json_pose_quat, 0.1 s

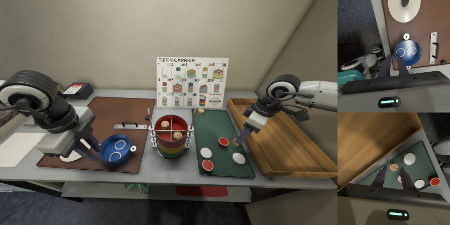R 428 -325 67, 0 0 -100, -70 71 0, 47. L 327 254 123, 0 0 -100, 100 -6 0, 22. Base. Head 0 45. Camera 151 0 502, 71 0 -71, 0 -100 0
{"right": {"position": [0.428, -0.325, 0.067], "rotation": [0.001, -0.380, 0.925, 0.000], "gripper": 0.047}, "left": {"position": [0.327, 0.254, 0.123], "rotation": [0.001, 0.729, 0.685, -0.002], "gripper": 0.022}, "base": [0.000, 0.000, 0.000], "head": [-0.001, 0.786]}

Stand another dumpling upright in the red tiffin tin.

{"right": {"position": [0.429, -0.324, 0.059], "rotation": [0.001, -0.380, 0.925, -0.001]}}
